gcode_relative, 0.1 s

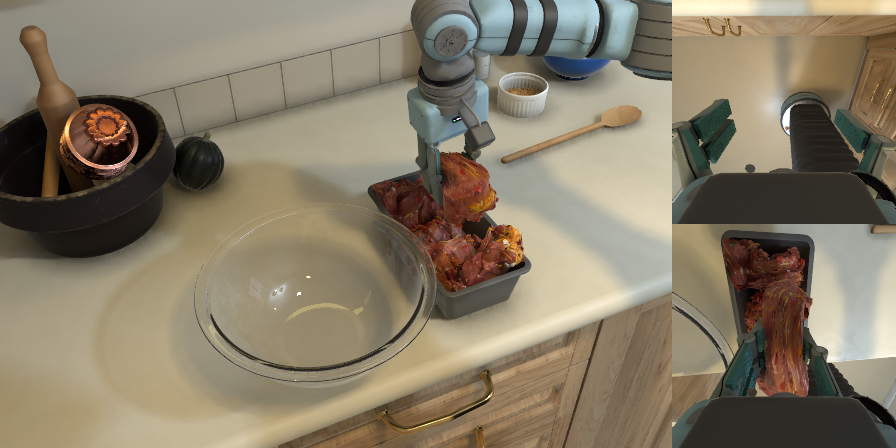R 271 -602 1055, -14 -8 -99, -99 0 14, 36. L 552 211 1059, 0 0 -100, 0 -100 0, 120. Camera 642 3 1600, -24 -71 -66, -93 37 -6

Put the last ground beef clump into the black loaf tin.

T1 G91 G1 X0.7 Y-1.1 Z-13.0 A-0.5 B-0.2 C0.0 S28.2
